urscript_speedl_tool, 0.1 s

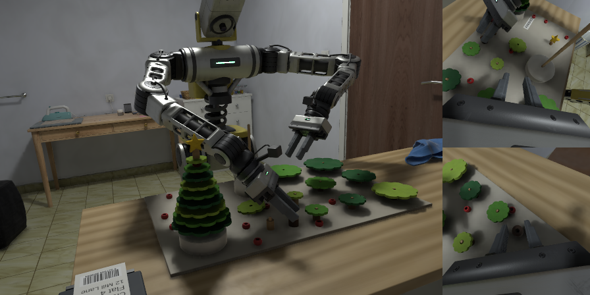R 146 335 684, 68 71 -19, -27 0 -96, 34. L 198 254 892, -57 71 -42, -60 0 80, 30. Base. Camera 377, -2 24 97, 100 6 0

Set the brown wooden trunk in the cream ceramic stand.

speedl(in_tool([-0.031, -0.005, 0.032, 0.00, 0.00, 0.00]), a=5) # right
rq_move(176) # right
speedl(in_tool([0.000, 0.000, 0.000, 0.00, 0.00, 0.00]), a=5) # left
rq_move(186) # left
set_base([0.000, 0.000, 0.00])
